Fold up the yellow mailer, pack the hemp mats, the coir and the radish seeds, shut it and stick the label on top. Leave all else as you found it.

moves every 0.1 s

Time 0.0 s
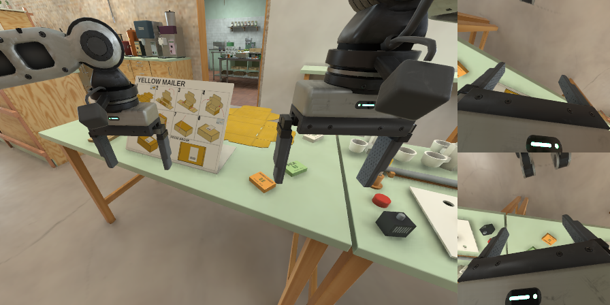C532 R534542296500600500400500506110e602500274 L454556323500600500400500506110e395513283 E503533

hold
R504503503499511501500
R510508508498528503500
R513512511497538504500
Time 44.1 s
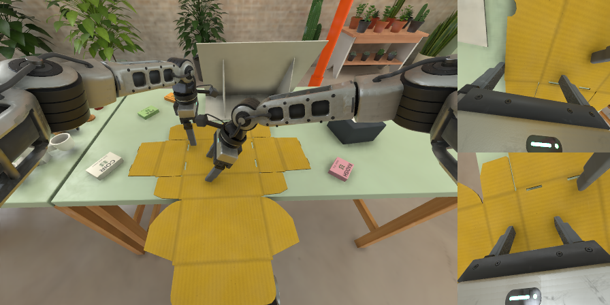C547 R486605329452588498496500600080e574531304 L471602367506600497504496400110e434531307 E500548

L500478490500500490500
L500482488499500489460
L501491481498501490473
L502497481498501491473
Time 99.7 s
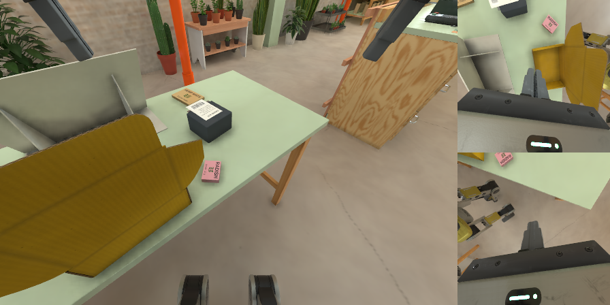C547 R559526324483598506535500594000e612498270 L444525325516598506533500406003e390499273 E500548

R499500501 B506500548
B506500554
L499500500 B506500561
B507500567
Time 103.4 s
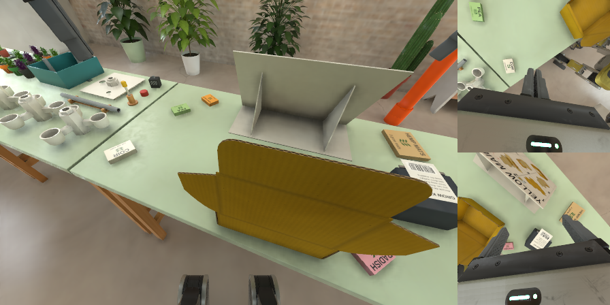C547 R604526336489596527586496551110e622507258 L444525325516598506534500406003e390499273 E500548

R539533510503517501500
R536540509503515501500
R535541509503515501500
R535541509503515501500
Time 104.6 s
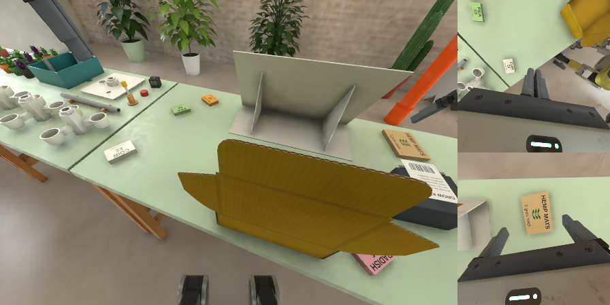C547 R652578346508592539598499482110e626523256 L444525325516598506534500406003e390499273 E500548

hold
hold
hold
hold
hold
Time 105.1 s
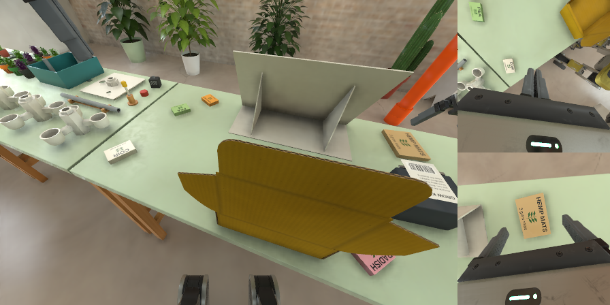C547 R654579347508591539598500479110e626523257 L444525325516598506534500406003e390499273 E500548

hold
R498521504
R497542508
R498551510
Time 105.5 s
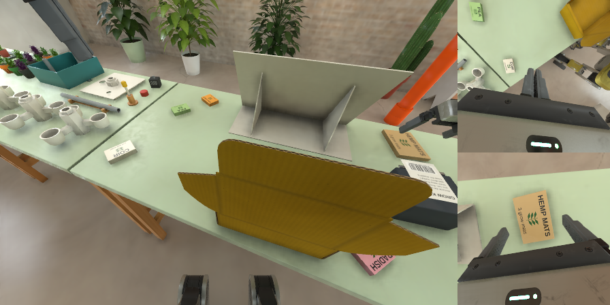C547 R653591349508592539598500479110e625526260 L444525325516598506534500406003e390499273 E500548

R500546509
R500533506
R500519504
R500507502
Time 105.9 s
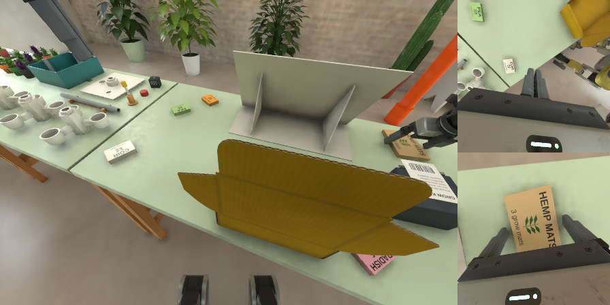C547 R653604352508592539598500479110e622531266 L444525325516598506534500406003e390499273 E500548

hold
hold
R501500500500500500470
hold
hold
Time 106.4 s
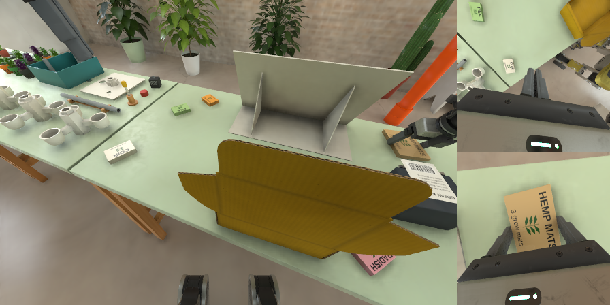C547 R653604352508592539598500479088e622532267 L444525325516598506534500406003e390499273 E500548

hold
hold
hold
R500500500500500500490
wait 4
R500480500
R499461499
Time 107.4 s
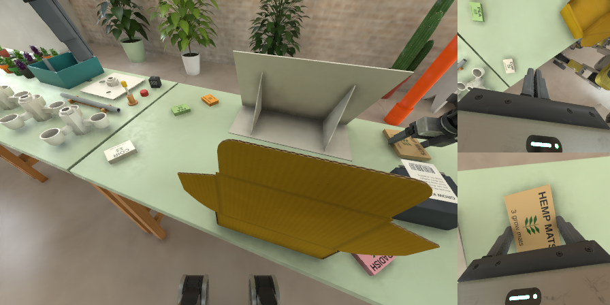C547 R653601352508591540598500480087e622530266 L444525325516598506534500406003e390499273 E500548

R498454494
R497456490
R496457487
R495460487e506488481
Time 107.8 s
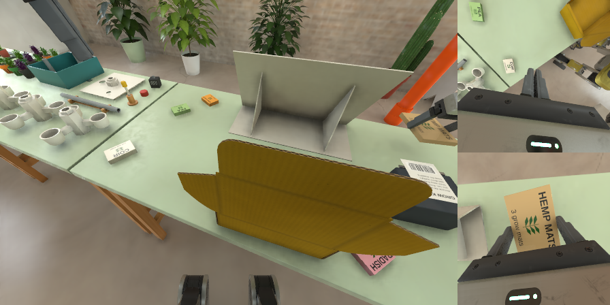C547 R652581348508591540598500479087e626524257 L444525325516598506534500406003e390499273 E500548

R497476492500500500500
R499493498
hold
hold
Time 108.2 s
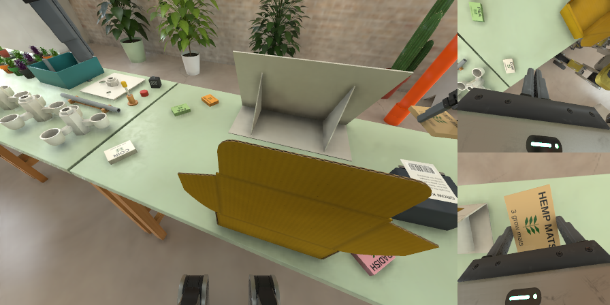C547 R651575346508591540598500479087e627522255 L444525325516598506534500406003e390499273 E500548

B500500499
B497500490
R500500500 B492500475
R501500498 L501499499 B486500458
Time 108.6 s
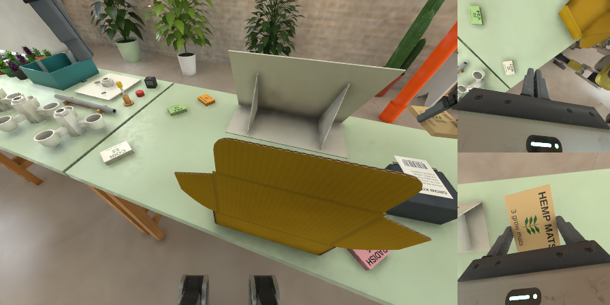C548 R651575346509592539598500479087e627522255 L444525325516598506534500406003e390499272 E500548

R502499497 L502499499 B482501446
B479501438
B479501436
R500500500 L500500500 B480501440
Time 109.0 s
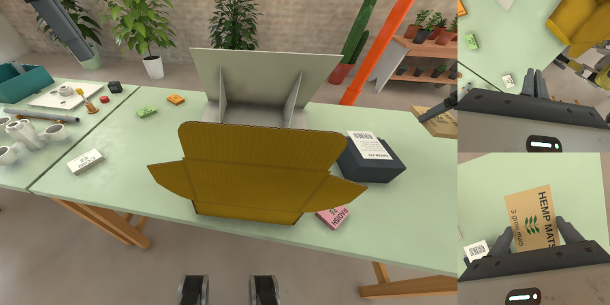C547 R652575345508591540598500479087e627523254 L444525325516598506534500406003e390499273 E500548

B484501449
B488501463
R499500501 B494501480
R498500502
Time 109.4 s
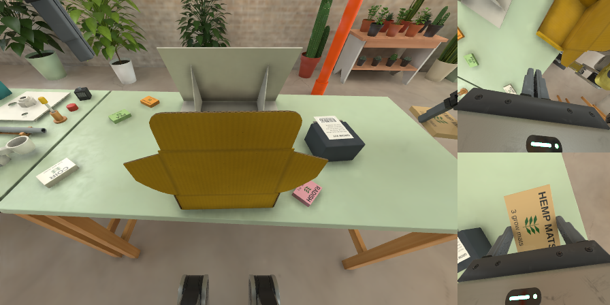C547 R651575346508591540598500480087e627523255 L444525325516599506534500406003e390499273 E500548

L498501500
hold
hold
hold
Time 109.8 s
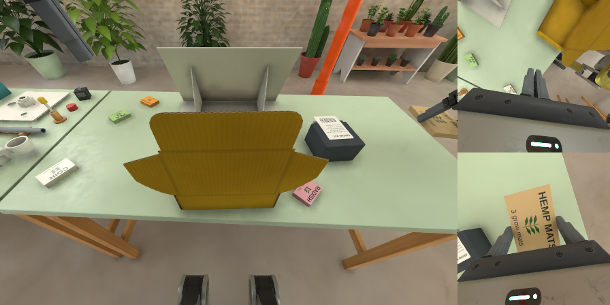C547 R651575346508591540598500479087e627523255 L444525325516598506534500406003e390499273 E500548

hold
R477500496500492500500
R454501492500485500500
R446501490500482500500
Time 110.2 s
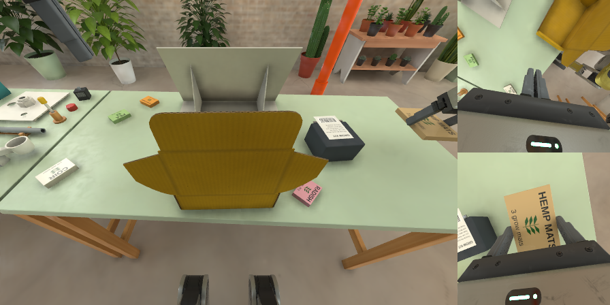C547 R638575344503591541600499494087e628524251 L444525325516598506534500406003e390499273 E500548

R446501490500482501500
R446502490500482501500
R446502490500482500500
R446501490499481500500
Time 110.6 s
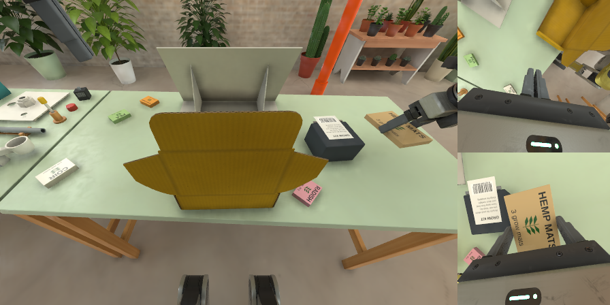C547 R615576340492591540598499521087e629525246 L444525325516598506534500406003e390499273 E500548

R446501489499481500500
R446501489500482501500
R447502490500482501500e498495506
R447502490500482501500e497492510
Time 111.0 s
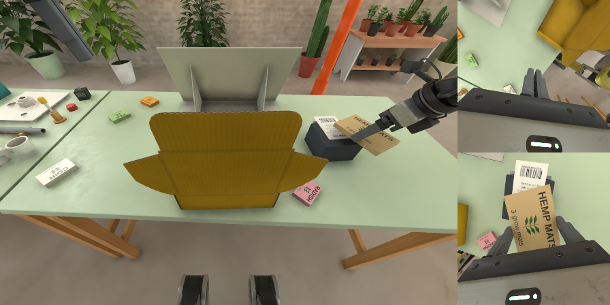C547 R591577335481591536588500547087e629525248 L444525325516598506534500406003e390499273 E500548

R447501489500482500500
R447501489500482500500
R447501489499482500500
R447501489500482501500
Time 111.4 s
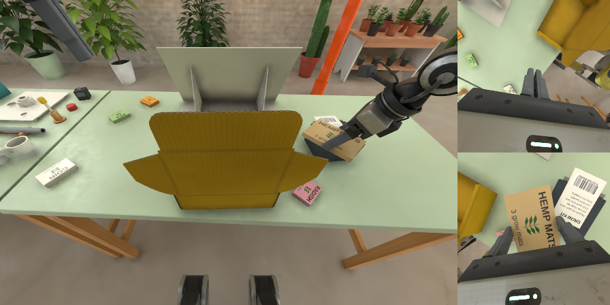C547 R568577331472592529572500569087e626521256 L444525325516598506534500406003e390499273 E500548

R447501489500482501500
R448501489500482500500e486490528
R448501489500482500500e483489530
R448501489500482501500e480491531
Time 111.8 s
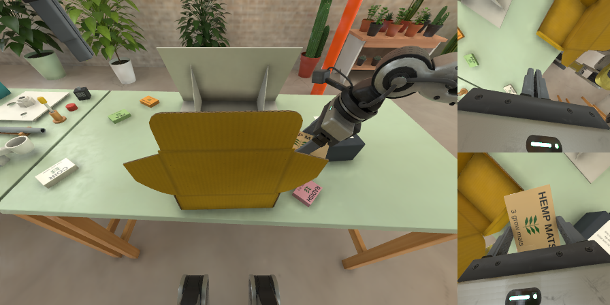C547 R545578326465592520550500586087e620518268 L444525325516598506534500406003e390499273 E500548

R448501489500482501500
R448502488500483500500
R448501488500483500500
R449501489500482501500
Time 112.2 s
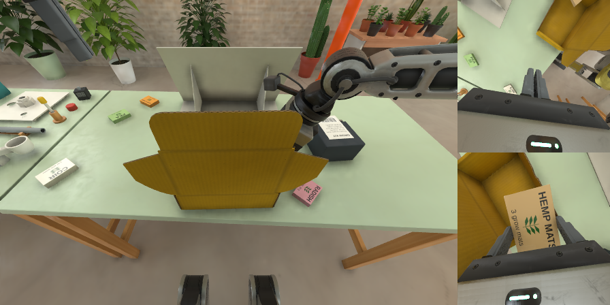C547 R522578321461592510525500597087e609515283 L444525325516598506534500406003e390499273 E500548

R449501489500482501500e464496530
R449501488500482500500
R452500489500483500500
R470500494500490501500
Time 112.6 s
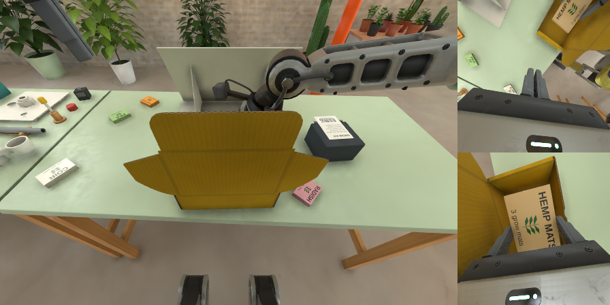C547 R500579317460592499500501600087e592514296 L444525325516598506534500406003e390499273 E500548

R491500498
hold
R501500500
hold
hold
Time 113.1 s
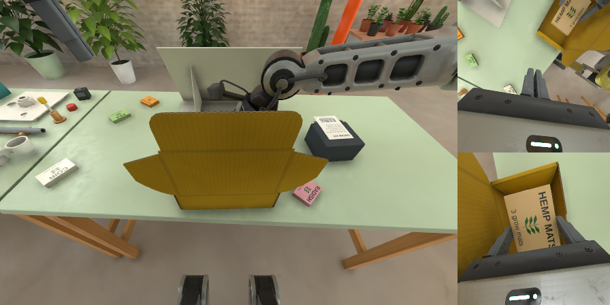C547 R500579317459591500499500600087e590515297 L444525325516598506534500406003e390499273 E500548

hold
R500520500
R500540500
R500548500
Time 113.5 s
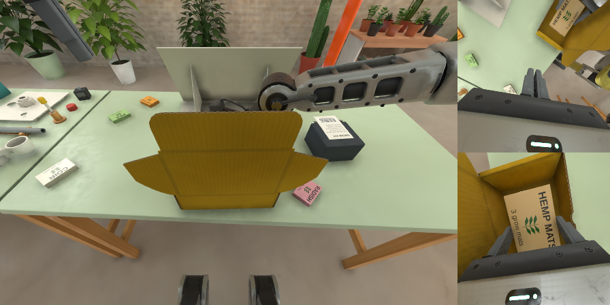C547 R500590317459591499499500600087e589519298 L444525325516598506534500406003e390499273 E500548

R500545500e494518505
R500534499e494513504
R500520500501500500514
R501509500
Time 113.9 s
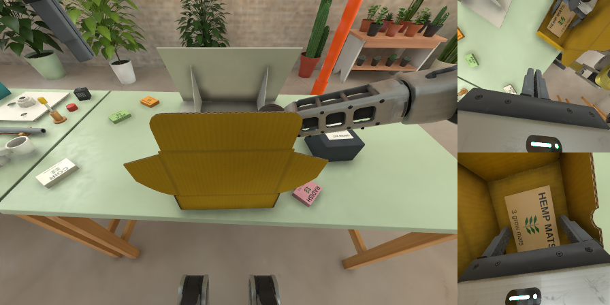C547 R500603316459591500499500600101e587526300 L444525325516598506534500406003e390499273 E500548

hold
hold
R500500500
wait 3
R500479500 L483513500499495501520
R500458500 L465527500498491502539
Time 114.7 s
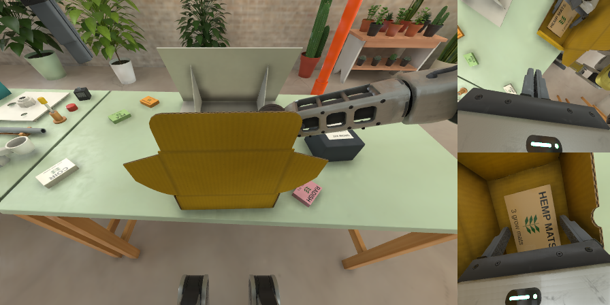C547 R500600316459591500499500600101e587525299 L441528325515599506536500407012e388500272 E500548

R499450500 L458532500498489502500
R502454501499501499500 L460531500499489502520
R515465506498506497500 L460531500498489502500
R529478512497513494497 L459531500498489503519
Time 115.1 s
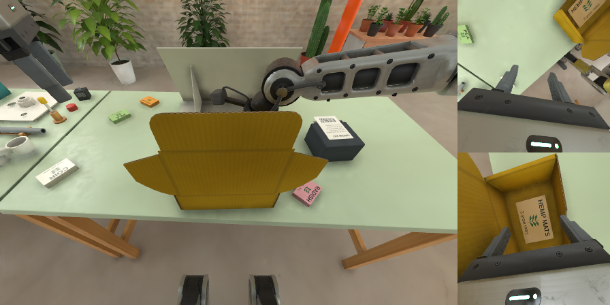C547 R503581318461592501504501600101e591515296 L423542325512599506551499414062e380510264 E500548

R539488517496518492500e516485487 L460531500498489503500
R545493519496520491500e515485486 L460530500498490502500
R547495518496521490500e515491487 L460531500498490502500
R547496513495521490500e514492487 L460531500498489503500
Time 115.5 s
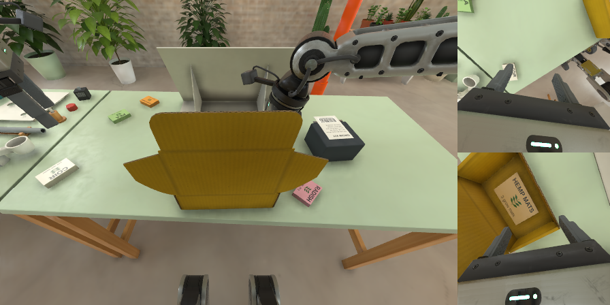C547 R521577325474596505533504594098e599510290 L405555325508600504564498424081e376517258 E500548

R545500498495520490500 L460531500498489503500
R543505481496519491500 L459531500499489503500
R543507473497518491500 L460530500499489503500
R543507472496518491500 L460530500498489502500
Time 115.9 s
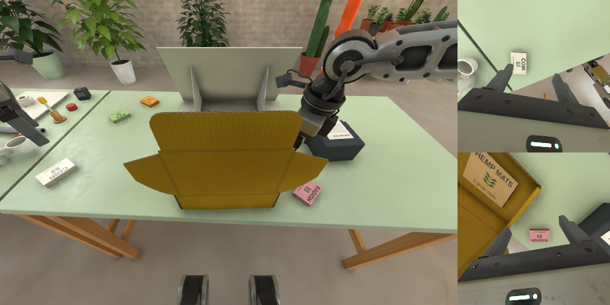C547 R541578319488599504560504580098e608508281 L387569326503600502577499436081e374522254 E500548

R542506472496518491500 L460531500498489502500e499504497
R539506474496517492500 L463529500499490503500e500501501
R524504483497511495500 L477516500500494502500e500501501
L493505501
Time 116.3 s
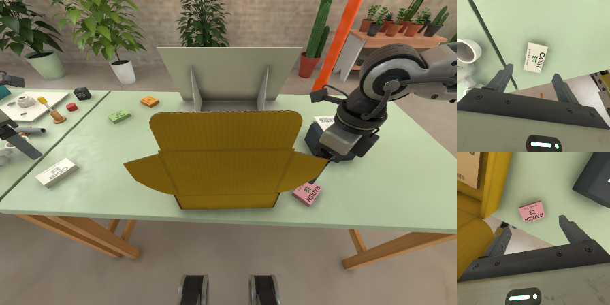C547 R556580309499600500577501564098e616509271 L373580326500600500585500447081e373523254 E500548

hold
hold
R500500500
L500499500
hold
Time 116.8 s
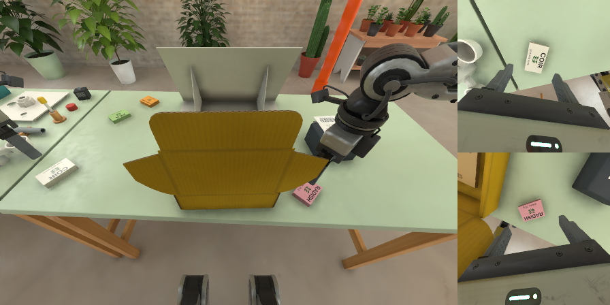C547 R556580308500600500577501564098e616509271 L373580326500600500585500447081e373523253 E500548

hold
hold
R500521497507496506494 L502522499
R500542494513493511492 L503543498
R498549495511494510500 L503550498
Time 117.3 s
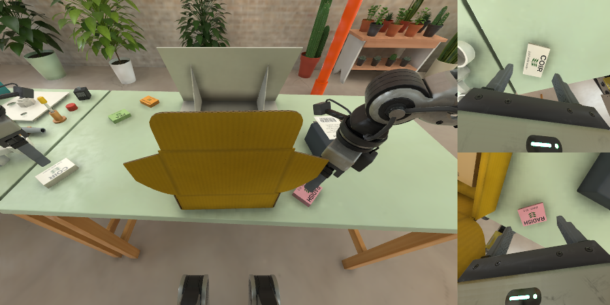C547 R556589307491599509574500568090e621515267 L373589325500600500585500447081e373525254 E500548

R496545498507496506500e508527495 L502547499
R497534500503498503500e501521502 L500535500
R499520500501499501475 L500519500500501500469
R500508501 L500508500
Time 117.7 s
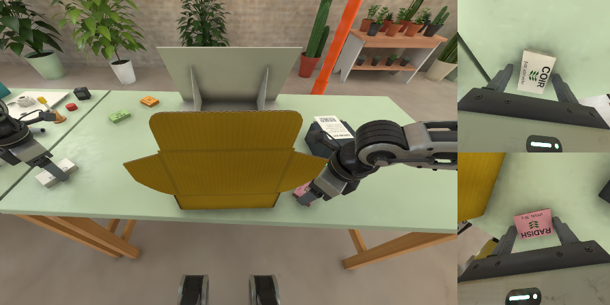C547 R555604307485598515571500571069e622524266 L374604325500600500584500446072e374527256 E500548

L500502500500500500500
L500500500500499500493
R500503500500501500493
hold
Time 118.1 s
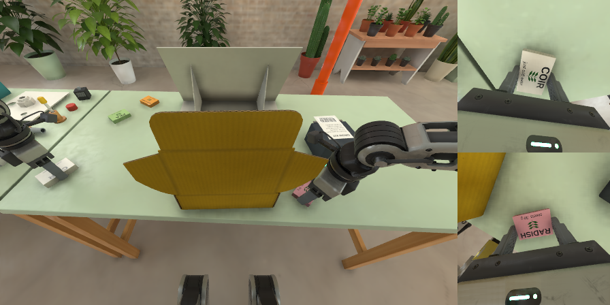C547 R555604307485598515571500571069e622524267 L374605325500600500585500447054e374527257 E500548

R500503500500500500504
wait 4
R501495500 L500478501
R501487500 L500455501
R500481500 L500444500
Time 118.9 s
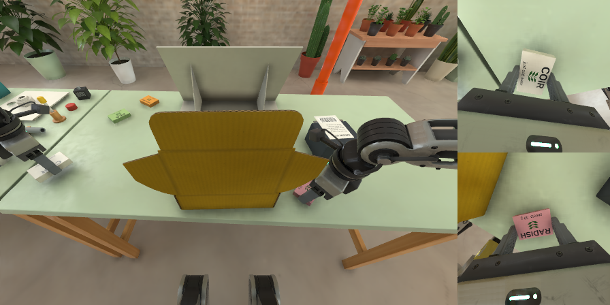C547 R555601307485598515571500571069e622523265 L374595325500600500585500447054e373526254 E500548

R500480500 L503449499500501500500
R500481500 L519465501500505500500
R500481500 L536481501499508500500e502491504
R500482501 L547491502499510500500
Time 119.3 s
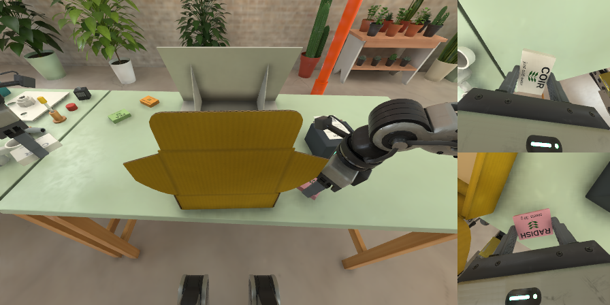C547 R555593307485598515571500571069e623521263 L382579325500600500581500441054e373523254 E500548

R500482501 L552495502500512500500
R500482500 L553497502500512500500
R500481499 L553497502500512499500
R500481500 L553497501500512499500
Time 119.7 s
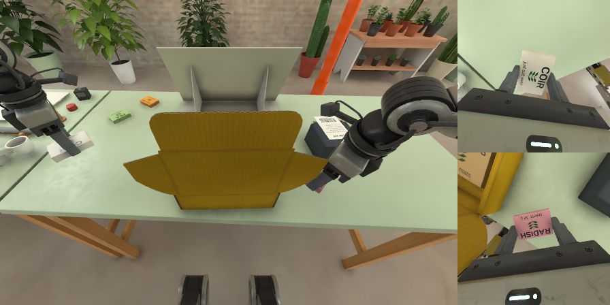C547 R555585307485598515571500571069e624519261 L405578326500600500569500428054e376521260 E500548

R500483501 L553497501500512500500e512489524
R500488507500495500500 L553496502500512500500e515488527
R500493513500489500500 L553496502500512499500e517487527
R501496516500486500500 L553498500500512499500e519490528
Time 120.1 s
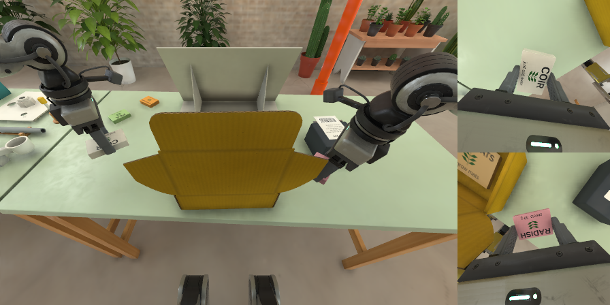C547 R555579310484598514565500576069e623517262 L428576326500600500554500416054e382516271 E500548

R501497517500485500500 L553500498500512499500e522492529
R501497518500485500500 L553502495500512500500
R501498518500485500500 L552503494500512500500
R501498517500485500500 L552503493500512499500
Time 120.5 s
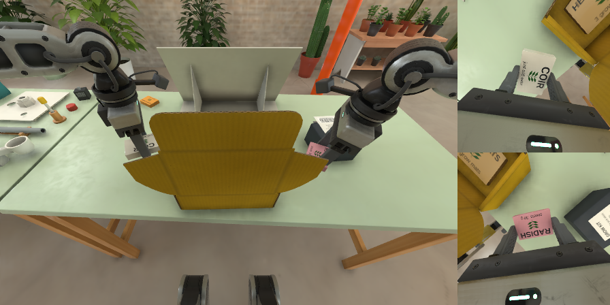C547 R556578318482598509546500589069e621516267 L452577324499600500538500408054e393512284 E500548

R501498517500485500500 L552503492500512499500
R501497518500485500500e492496511 L552503492500512500500e536494527
R501497518501485500500e492495511 L552503492500512500500e539494525
R501497518501485500500 L553503492500512499500e541497523
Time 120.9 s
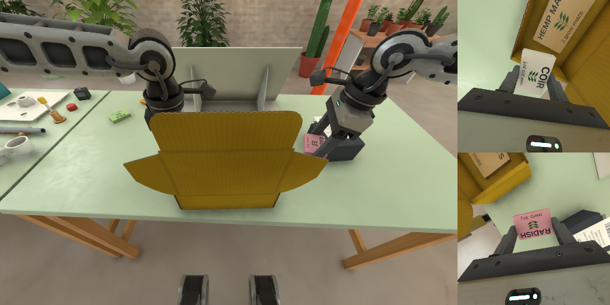C547 R556577325480598505524500597069e617515272 L475578321499600500520500402054e409510295 E500548

R501498517500485500500 L553504492500512499500
R501498517500485500500 L552504493500511500500
R501498516500486500500 L548503493500511500500
R501498510500492500500 L530501495500507499500
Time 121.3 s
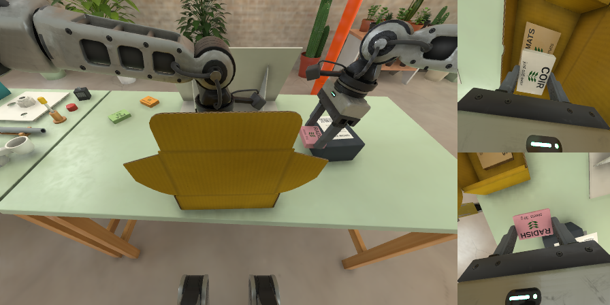C547 R557576333479598500502500600069e613515277 L497580317499600500503500400054e428511303 E500548

L510500499
R499499500501500500500
L499500500
hold
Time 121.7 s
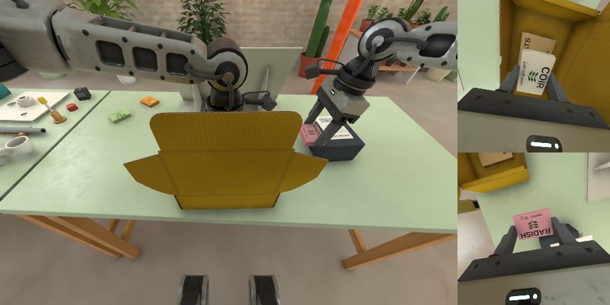C547 R557576334479598500499500600069e613515278 L500580317500600500501500400054e430512304 E500548

hold
hold
L500516500
L500533500
L499540500
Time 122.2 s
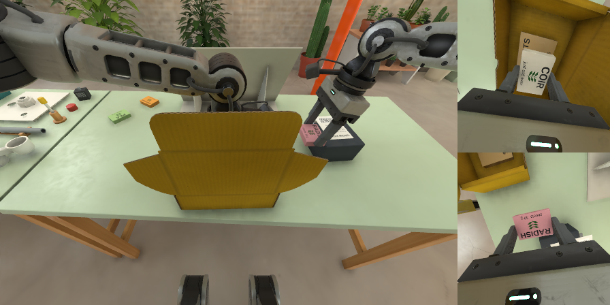C547 R557576334479598500500500600069e613515278 L500588317500600499501499400054e431515305 E500548

L500537501
R500500500 L500529500
L500519500501501500512
L500509500
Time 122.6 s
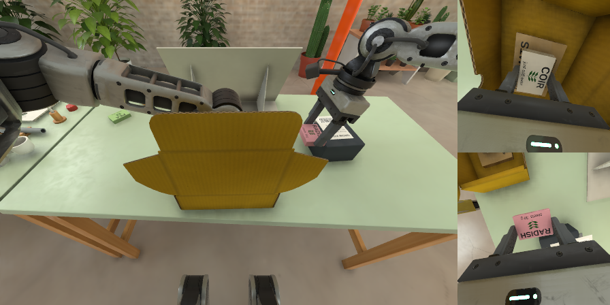C547 R557576334479598500500500600069e613515278 L500601317500600500501500400056e432522306 E500548

L500502500500500500500
hold
L500500500
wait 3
L500477500e499485498
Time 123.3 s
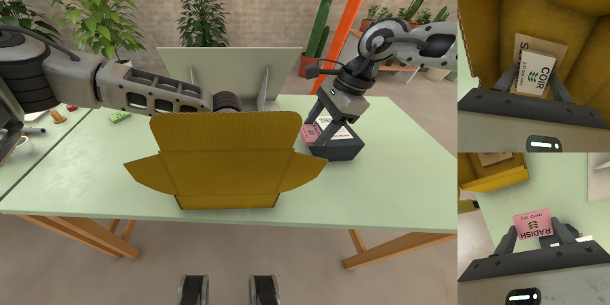C547 R557576334479598500500500600069e613515278 L500601317500600500501500400066e432523306 E500548

L499453500500499500500e494472495
L497446501501495499500e491471493
L494450503501488499493e488473491
L487455508502474498500
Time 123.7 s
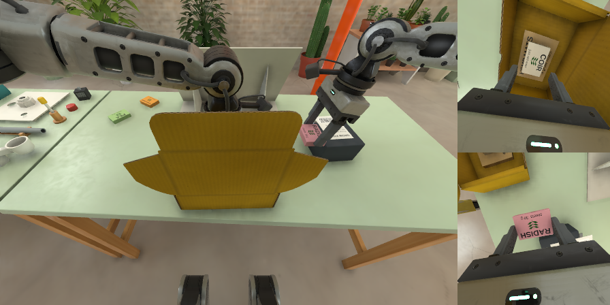C547 R557576334479598500500500600069e613515278 L498580317501600501510501400059e428511303 E500548

L481460511503461496495
L478462512503456495500
L477462513504456496494
L477463513504455496500
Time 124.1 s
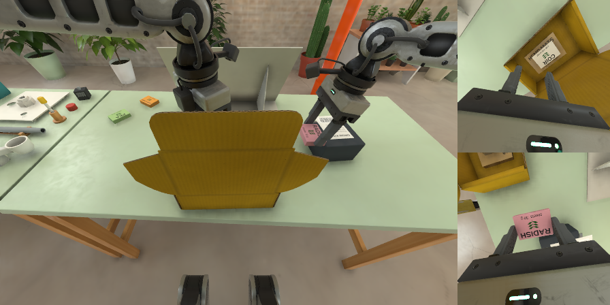C547 R557575334479598500500500600069e613515278 L489562323505600509566503425048e418501297 E500548

R497500499 L477463512504455496496e485477481
R478502493 L477465509503455496500e487477481
R459503487 L477470504501455496500e488481482
R449503484 L476484489498456496500
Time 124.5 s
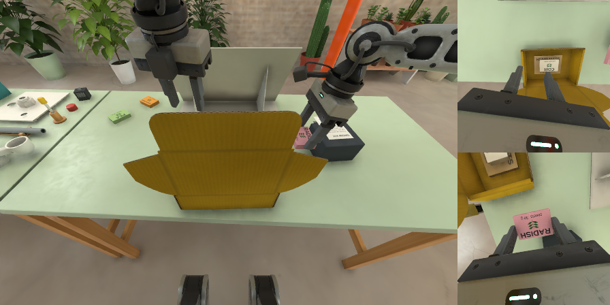C547 R547576331479598500500500600069e610514281 L479547327503599516599499485044e412492289 E500548

R448503484 L477498473494456496500
R448503484e474493521 L478504465493456495500
R449504484e469493522 L478505465492455495500
R449504483e466493521 L478505465492455496500
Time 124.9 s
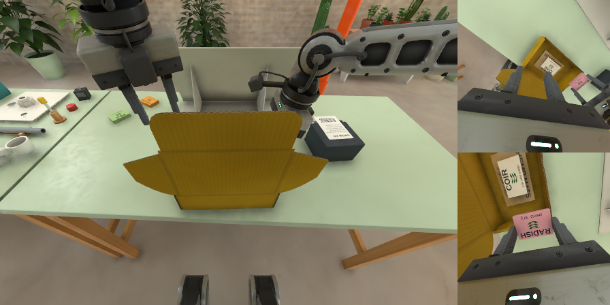C547 R525578324480598500500500600069e598511291 L469548313502600507586494550044e402490280 E500548

R448504483e464494520 L479504465492456496500
R448503484e460495519 L479504465492456495500
R452503485e461497516 L480504468492459495500
R471502491e476499509 L488503480495475498500
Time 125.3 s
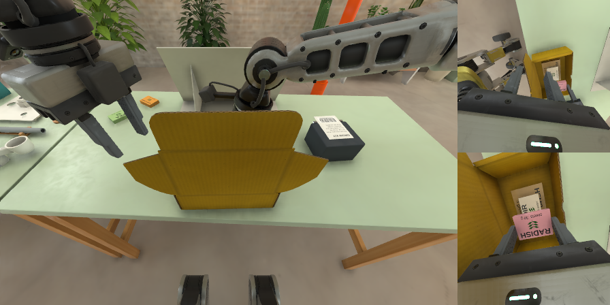C547 R502579317480598500500500600069e581509299 L460549298508600499537498593044e390493268 E500548

R491500497e493501503 L497501493498491500500
Re501500500
hold
hold
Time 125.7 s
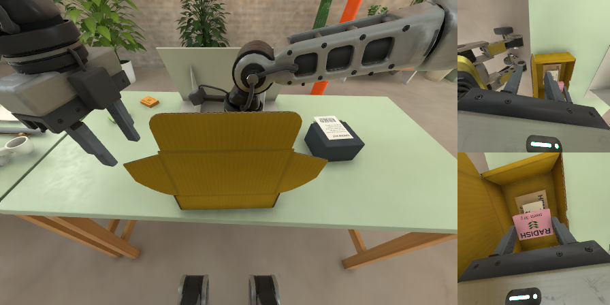C547 R500580316479598500500500600069e579509300 L459550296508600498530500595044e389493267 E500548

hold
hold
R500500500
R500504500
R500523500
